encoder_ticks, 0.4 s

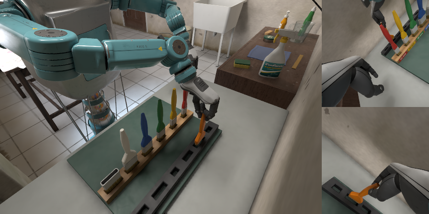R joints 94 16 -99 72 49 -70 83, 655 -104 177, 8 -2 -100, 96 -26 9, 1, tips 15 35 124, 16 57 125, 6 44 69. L joints 72 50 -74 115 49 -66 45, 501 166 158, 0 0 -100, -92 38 0, 14, tips 15 -26 124, 15 -68 125, 6 -43 74. Torso joints 329. Base. Camera 714 -502 562, -35 66 -67, 89 45 -3
3116,2235,919,2868,2601,1257,2989,1,15,35,124,16,57,125,6,44,69,2863,2617,1201,3359,2609,1301,2558,14,15,-26,124,15,-68,125,6,-43,74,329,0,0,2048

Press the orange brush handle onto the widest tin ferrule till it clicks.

3172,2388,918,3016,2632,1244,2962,0,16,50,119,18,43,120,7,44,66,2864,2617,1201,3360,2609,1300,2558,14,15,-26,124,15,-68,125,6,-44,74,328,0,0,2048
